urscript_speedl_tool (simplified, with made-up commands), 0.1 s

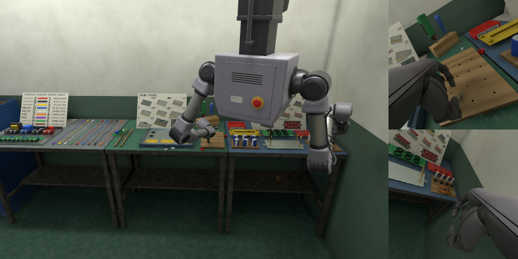R 757 592 1212, 0 100 0, 56 0 83, 6, tips 15 32 108, 22 62 110, 5 43 75, -11 40 66, -27 37 60. L 92 773 1567, 17 98 12, 6 11 -99, 11, tips 16 -28 108, 22 -65 110, 5 -43 74, -11 -41 66, -27 -37 59. Base. Camera 1599, 0 40 92, 100 1 0

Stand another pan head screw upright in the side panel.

right: speedl(in_tool([0.000, 0.000, 0.000, 0.00, 0.00, 0.00]), a=5)
right: rq_move(239)
right: set_thumb([0.000, 0.000, 0.000])
right: set_index([0.000, 0.000, 0.000])
right: set_middle([0.000, 0.000, 0.000])
right: set_ring([0.000, 0.000, 0.000])
right: set_little([0.000, 0.000, 0.000])
left: speedl(in_tool([-0.002, -0.002, -0.007, -0.01, 0.23, -0.68]), a=5)
left: rq_move(226)
left: set_thumb([0.000, 0.000, 0.000])
left: set_index([0.000, 0.000, 0.000])
left: set_middle([0.000, 0.000, 0.000])
left: set_ring([0.000, 0.000, 0.000])
left: set_little([0.000, 0.000, 0.000])
set_base([0.000, 0.000, 0.00])
